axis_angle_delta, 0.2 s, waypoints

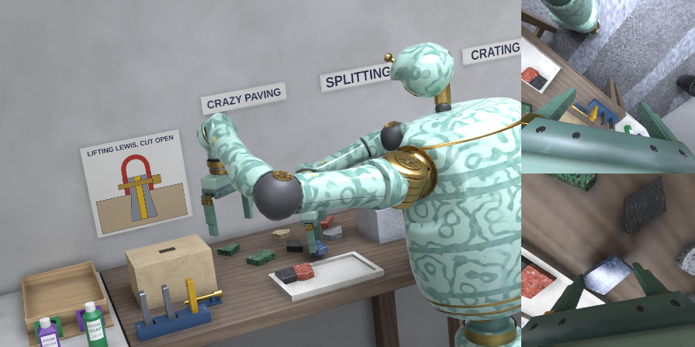R 577 -84 846, 0 -1 -100, 42 -91 1, 85. L 416 422 1108, 0 0 -100, 0 100 0, 110. Base. Camera -686 1527 1608, 65 -72 -25, -76 -64 -14

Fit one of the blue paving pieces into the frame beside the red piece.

right position: -1.2 1.7 1.6; rotation: 0.00 0.00 1.00 16.0; gripper: 7.5
left position: 0.0 0.0 0.0
base: 0.0 0.0 0.0
